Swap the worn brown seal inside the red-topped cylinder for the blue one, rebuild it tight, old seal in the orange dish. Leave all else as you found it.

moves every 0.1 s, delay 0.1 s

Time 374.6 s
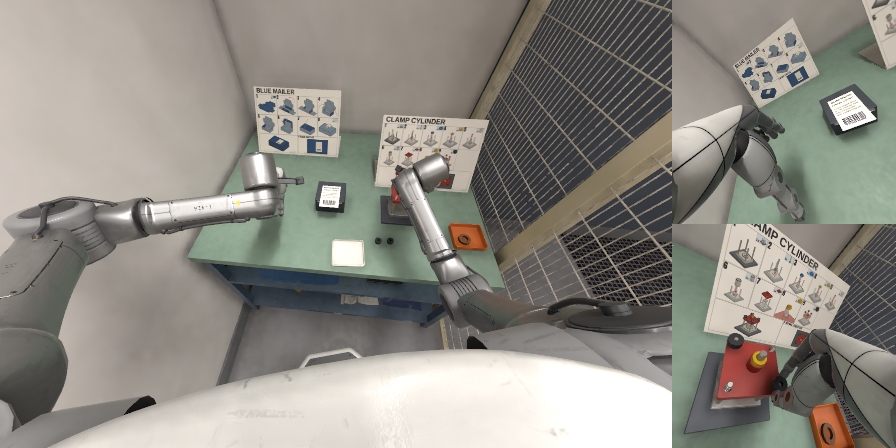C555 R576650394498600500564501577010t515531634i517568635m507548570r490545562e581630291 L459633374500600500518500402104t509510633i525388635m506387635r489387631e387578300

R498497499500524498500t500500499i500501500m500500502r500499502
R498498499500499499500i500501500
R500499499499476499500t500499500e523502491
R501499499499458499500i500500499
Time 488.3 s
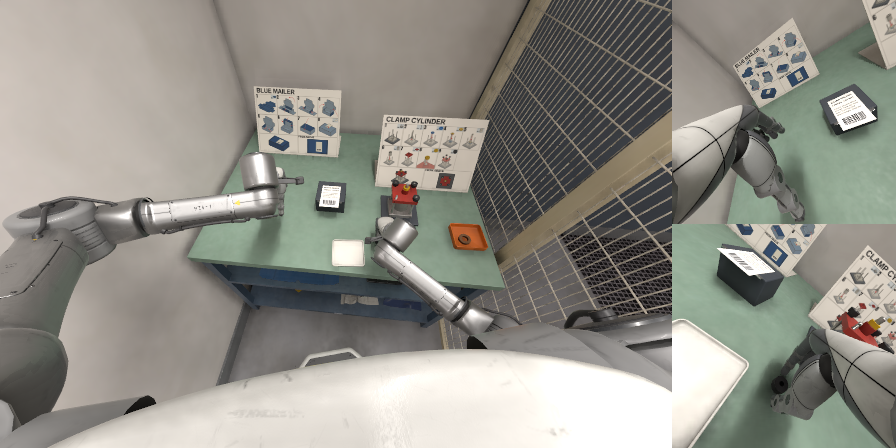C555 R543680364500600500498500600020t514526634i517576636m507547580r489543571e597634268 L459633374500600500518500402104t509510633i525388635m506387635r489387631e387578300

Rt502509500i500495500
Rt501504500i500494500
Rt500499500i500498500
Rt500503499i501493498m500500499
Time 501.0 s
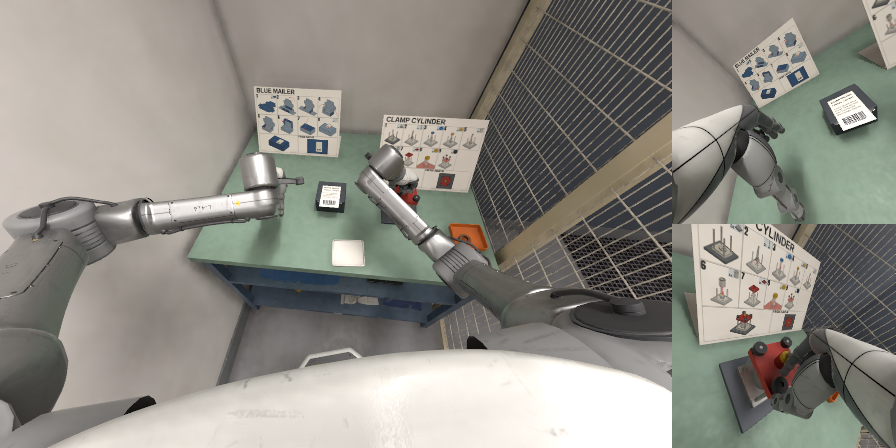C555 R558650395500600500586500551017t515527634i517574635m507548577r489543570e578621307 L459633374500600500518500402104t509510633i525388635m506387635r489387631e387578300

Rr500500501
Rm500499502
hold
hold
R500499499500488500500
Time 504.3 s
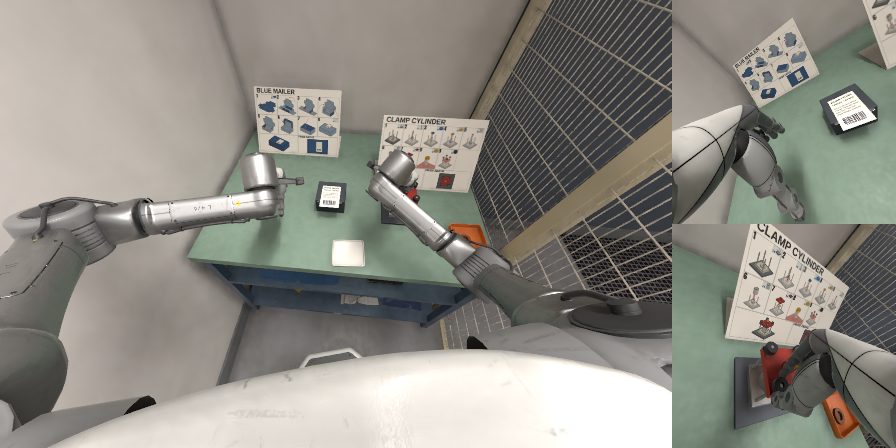C555 R558650395501600499557500582013t515529634i517570635m507547574r489544566e590620303 L459634373500600500518500402104t509510633i525388635m506387635r489387631e388578300

R500499498500443501500
R499499498500442502500i500502500m500500502r500500503
R500498498500443502500t500502500i499498500m499500507r500500506
R501497499500443502500t501505500i500495500
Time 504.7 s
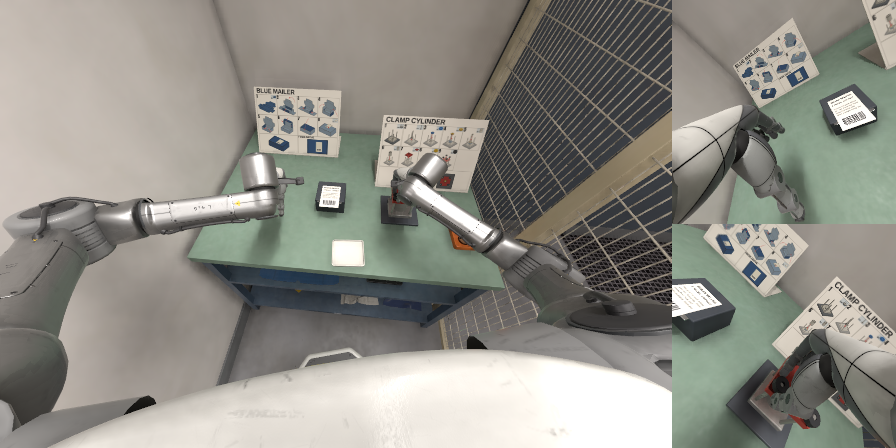C555 R558651395502600499478501598016t515527634i517573635m507547575r490544568e613611299 L459634374500600500518500402104t509510633i525388635m506387635r489387631e387578300

R501498499500445502500
R501497500500455503500t500504500i500496500
R500496500500469502500i500495499
R499497499500493502500t501509498i502488497m500500497r500500497
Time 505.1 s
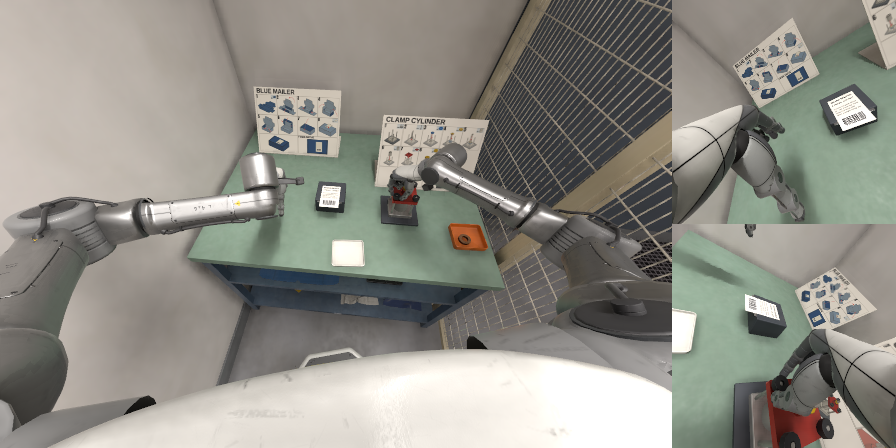C555 R558651395501600500419501559011t515531634i516570636m506547580r489544572e624592306 L459634374500600500518500402104t509510633i525388635m506387635r489387631e387578300

R499498498499517501500t501515495i503483494
R499498497499537500500t501513496i502485495m500500496r500500497
R498498497500549500500t501515495i502483494m500500497r500500497
R498497498501555500500t501515495m500500497r500500497
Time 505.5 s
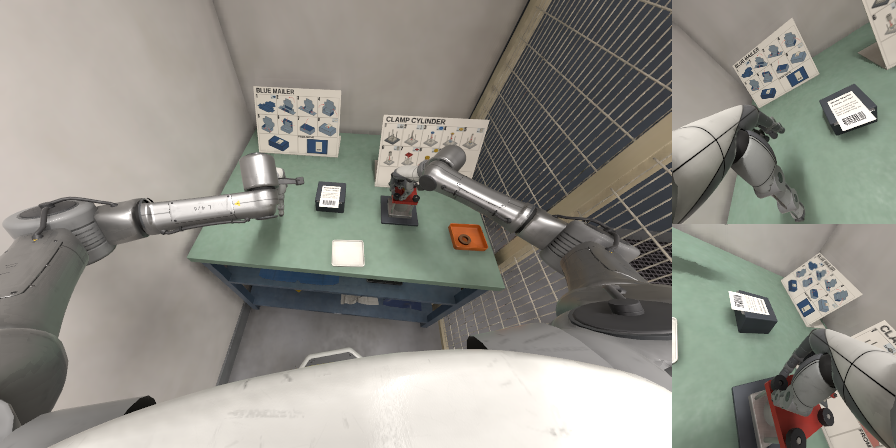C555 R559651395500600499441501581009t516532634i516569636m507547577r489544568e624594304 L459634373500600500518500402104t509510633i525388635m506387635r489387631e387578299

R497497498501557500500t501515496m500500497r500500497
R497497499501558499500t501514496m500500497r500500497
R497497499501558498500t501515496m500500497r500501497
R497497500501557498500t501515495m500500497r500501497
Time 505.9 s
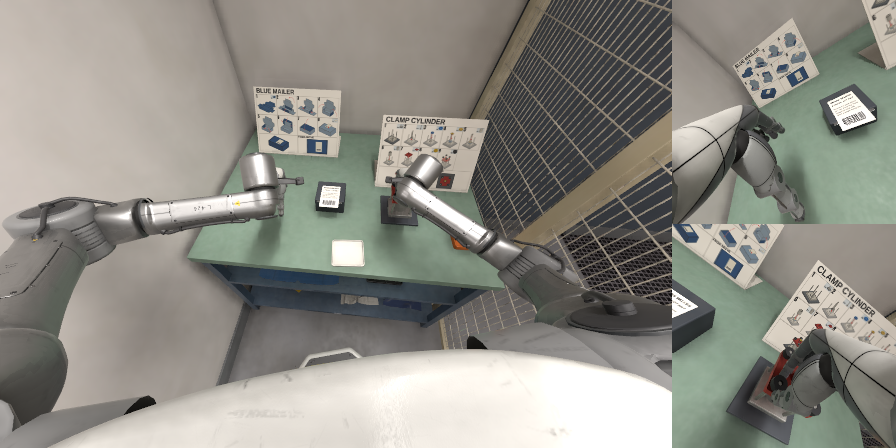C555 R559651395499600499519501598010t515532634i516568635m507547573r490544564e611612299 L458634374500600500518500402104t509510633i525388635m506387635r489387631e387578300

R497497500501556498500t500512497i502487496
R497496500500547498500t500505499i501495499m500500501r500499501
R497496500500534498500t500501500i500501500e460500520
R498497500500510499500t500501500i500501500e489497509
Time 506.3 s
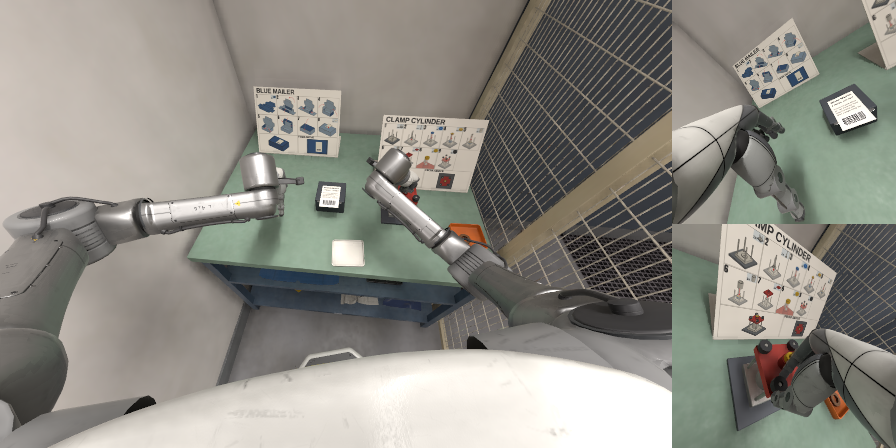C555 R559651395499600500580501561011t515530634i517568636m507547571r490544563e587620305 L459634374500600500518500402104t509510633i525388635m506387635r489387631e388578300

R499498499500485499500t500500499i500501500
R500499498500464499500t500499500
R501499498500450500500t500497500i500502500e552489484
R501498498500444501500i500503499
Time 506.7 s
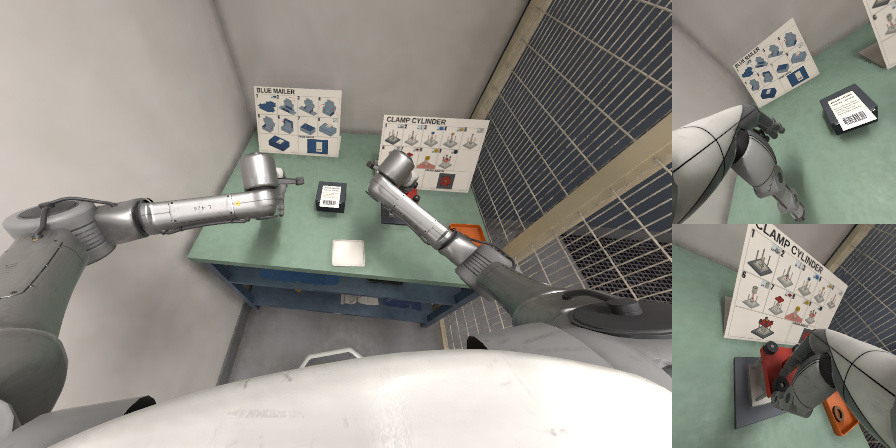C555 R558650395501600500559500581013t515529634i517570636m507547572r490544563e591619304 L459634373500600500518500402104t509510633i525388635m506387635r489387631e388578300

R500498498500443501500
R500499499500443501500i500502500m500500502r500500504e551466494
R500499499500443502500t500502500m500500508r500500508
R500498499500444503500t501505500i500497500
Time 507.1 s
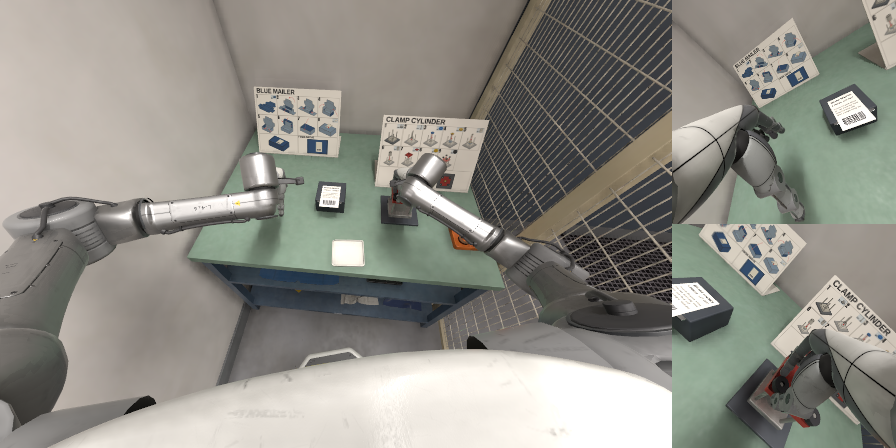C555 R558651395502600499480501598017t515527634i517574635m507547574r490543566e614609300 L459634374500600500518500402104t509510633i525388635m506387635r489387631e387578300

R501498499500446502500i500496500m500500505
R501497499500454502500t501504500i500496500
R501496500500466502500t500499500i500496500
R499496500500489502500t500501499i500498499
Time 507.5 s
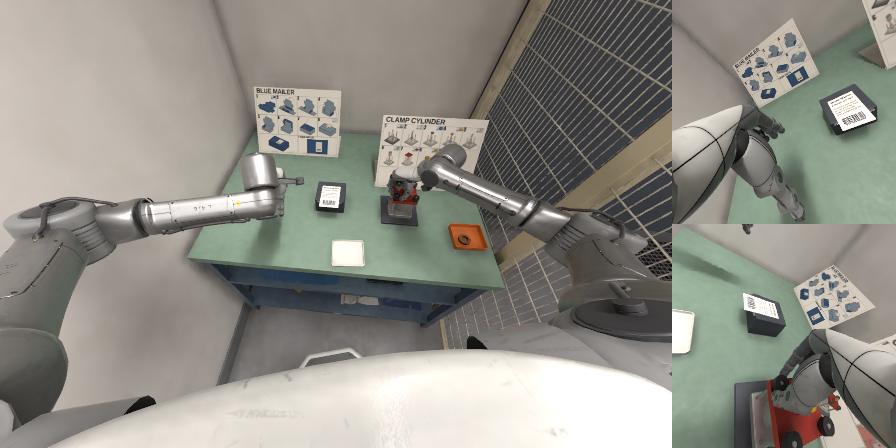C555 R558651395501600500420501560011t515531634i517571636m507547580r489544571e625590306 L459634374500600500518500402104t509510633i525388635m506387635r489387631e387578300

R499497499500513501500t501508498i501492498m500500498r500500498
R499498498500533501500t501515496i502487496m500500496r500500497
R499498498500546500500t501517495i502485495r500500497
R498498499500554500500t501516495i502485495m500500497r500500497e474548484
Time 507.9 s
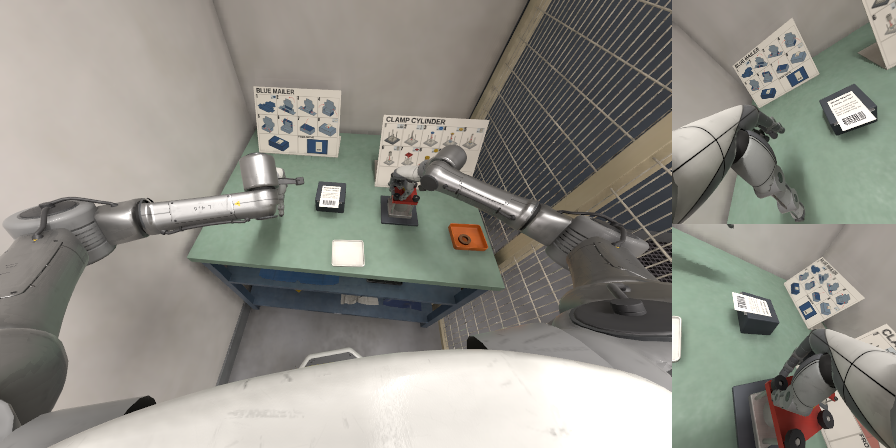C555 R559651395500600499438501578009t516533634i517569635m507547577r489544569e626591305 L459634373500600500518500402104t509510633i525388635m506387635r489387631e387578300

R498498499501557500500t501515496i502484495m500500497r500500497
R498498499501558499500t501515496m500500497r500500497
R498498500501558498500t501515495m500500497r500500497
R498498500501558498500t501516495m500500497r500501497e441526518
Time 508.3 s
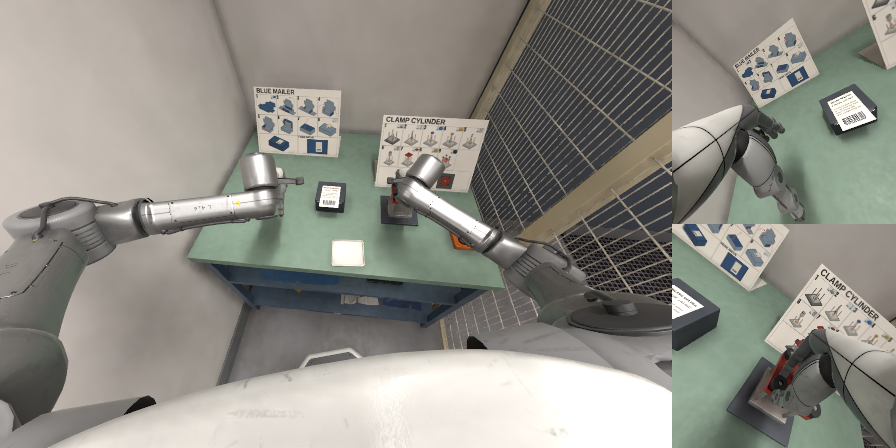C555 R559651395499600499525501597009t516532634i517568635m507547573r490544565e607613301 L459634374500600500518500402104t509510633i525388635m506387635r489387631e387578300

R498498500501557498500t501515496i502487496
R498497500500549498500t501507499i501494499m500500499r500499500
R498497500500538498500t500501500i500501500m500500502r500499502
R498498500500523498500t500500499
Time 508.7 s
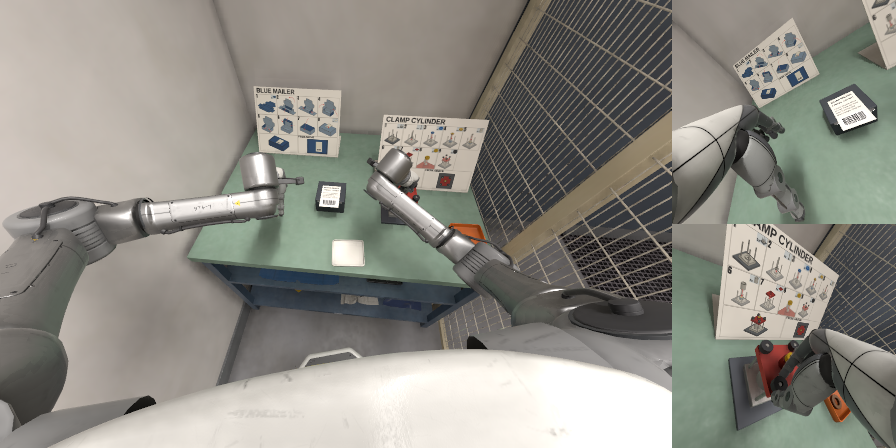C555 R559650395499600500578501562010t515531634i517568635m507547571r490544563e590619306 L459633374500600500518500402104t509510633i525388635m506387635r489387631e388578300

Ri500501500
R500498499500502499500t500500499i500501500
Rt500499500i500502500
Rt500498500
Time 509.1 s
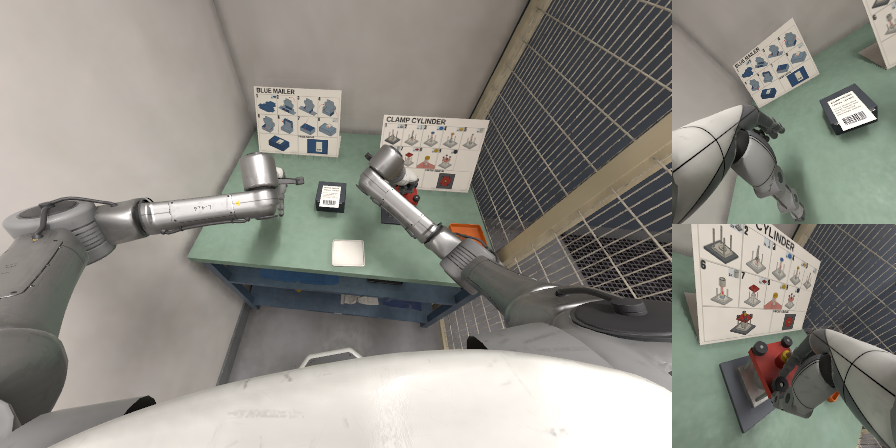C555 R558650395500600500586500551013t515530633i517571635m507547573r489544565e583619308 L459633374500600500518500402104t509510633i525388635m506387635r489387631e388578300

R500499499500492500500
R500499499500480500500m500500501r500500501e522496495
R501499499500465500500i500501500m500500502r500500504
R501499498500452501500t500499501m500500502r500500505
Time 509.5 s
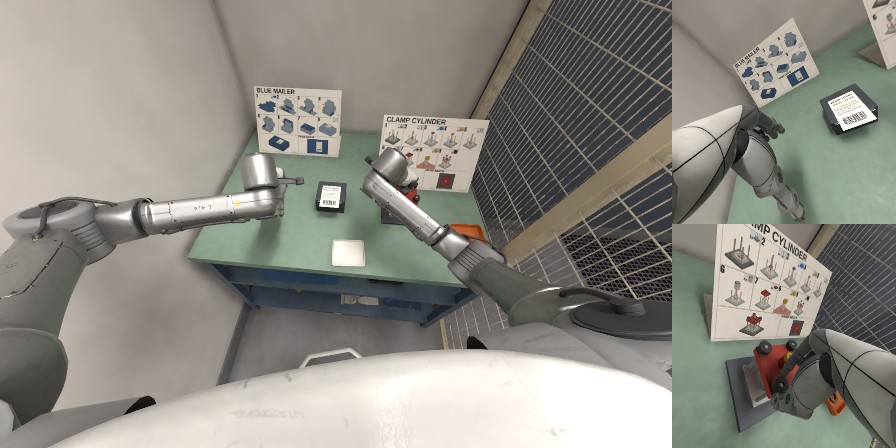C555 R558650395501600500575500567015t515528633i517572635m507547574r489544565e587619307 L459634374500600500518500402104t509510633i525388635m506387635r489387631e388578300

R501499498500445501500i499501500m500500502r500500504e558482484
R500499498500443501500i499501500m500500502
R500499498500443501500m499500502r500500501
R500499498500442502500t500502500m499500504r500500501
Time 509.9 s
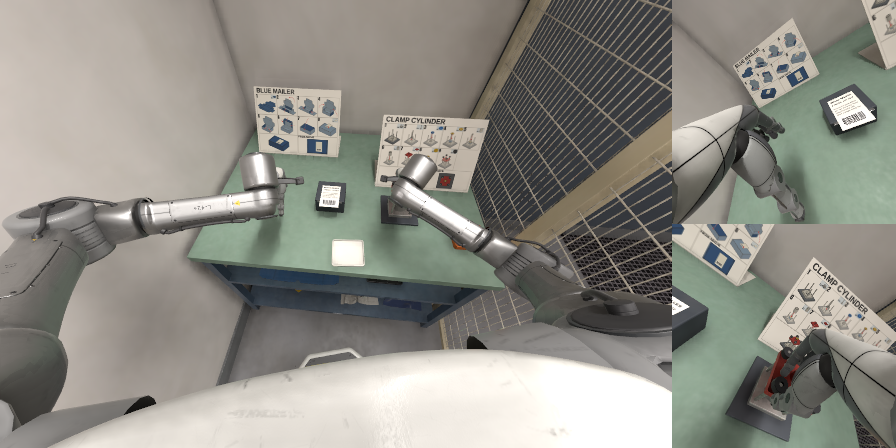C555 R558650395502600499505501600017t515527634i516574635m507547577r489544570e609611301 L459633374500600500518500402104t509510633i525388635m506387635r489387631e387578300

R500498498500444502500t501505500i500496500
R500497499500445502500t501506500
R501497499499452502500t501505500i500495500
R501496500500463502500t500500499i500495500
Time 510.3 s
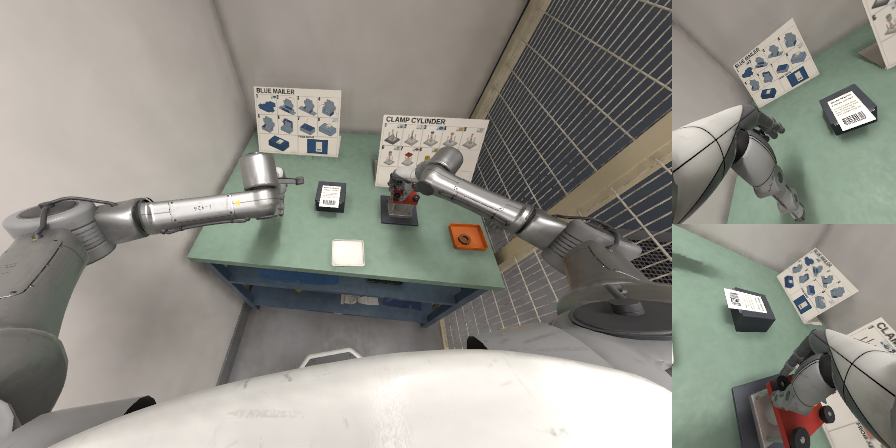C555 R558651395502600500431502572011t515531635i516571635m506547580r489544571e625593304 L458633374500600500518500402104t509510633i525388635m506387635r489387631e387578300

R500497500500484502500t500505499i500495499
R499497499500508502500t501512497i502489497m500500497r500500497
R498498498499530501500t501516496i502487496e495528484
R498498498500546500500t501514496i502489496m500500496r500500497e484548478
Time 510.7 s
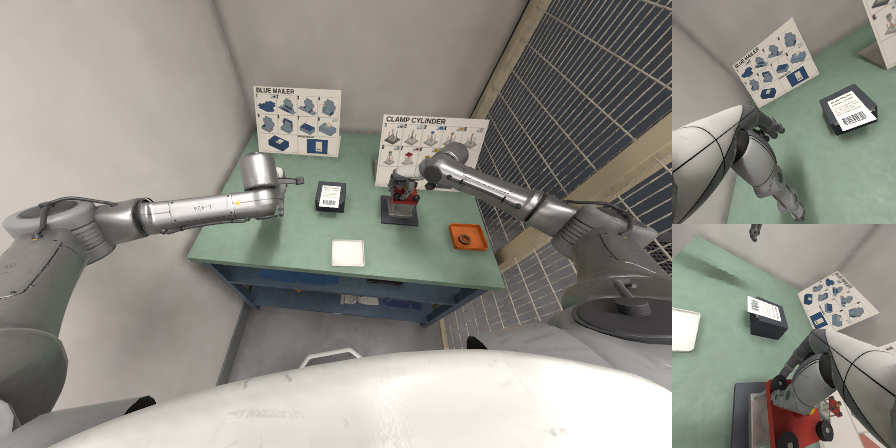C555 R559650395500600500424500565010t516532634i517569636m506547578r489544569e626586307 L459633373500600500518500402104t509510633i525388635m506387635r489387631e387578299

R498498498501555500500t501515496i502488496m500500497r500500497
R497498499501558500500t501516495i502486495m500500497r500500497
R497498500501558499500t501516495i502485495m500500497r500500497
R497497500501557498500t502517495m500500497r500501497
